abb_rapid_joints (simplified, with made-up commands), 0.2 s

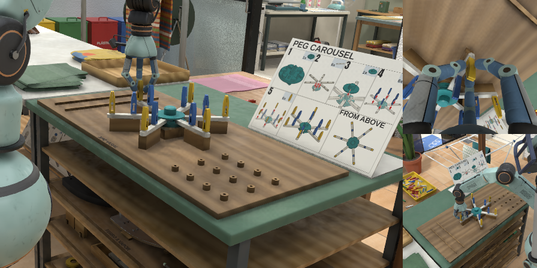R joints -30 39 82 -5 53 33, 494 293 943, 1 1 -100, 100 -1 1, 20, tips 0 -16 146, 16 9 147, -18 9 147. Torso joints 285. Base. Camera -295 -907 1302, 62 71 -32, 77 -63 8
MoveAbsJ [-30.1,38.5,81.8,-4.6,52.8,33.2], v10, fine, tool0;
g_MoveTo 20.4;
Set_thumb [0.0,-16.1,146.2];
Set_index [16.4,8.7,146.7];
Set_middle [-17.6,9.4,146.6];
Set_torso [285.1];
Set_base [0.0,0.0,0.0];

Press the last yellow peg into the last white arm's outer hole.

g_MoveTo 30.8;
Set_thumb [0.0,-23.6,146.0];
Set_index [20.4,11.7,146.7];
Set_middle [-20.6,11.4,146.6];
